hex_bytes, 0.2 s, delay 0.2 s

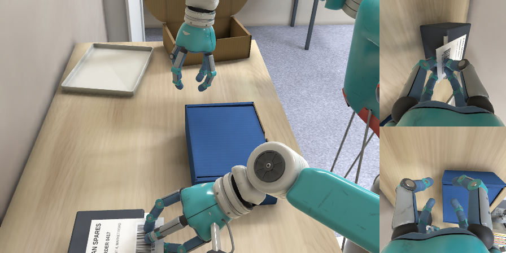R 2 440 736, -13 99 -11, 76 3 -65, 50, tips 0 -32 123, 32 0 123, 0 32 123, -32 0 123. L -49 493 371, -79 61 -1, -41 -55 -72, 9, tips 0 11 124, 11 0 124, 0 -12 125, -13 0 125. Base. Camera 573, 0 61 79, 100 0 0

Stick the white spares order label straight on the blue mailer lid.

8008008008008008009988008008008008008008008008008008008007DD8247E7800800800FFF80078E7B375F80078C8008A17898AA800786800800800
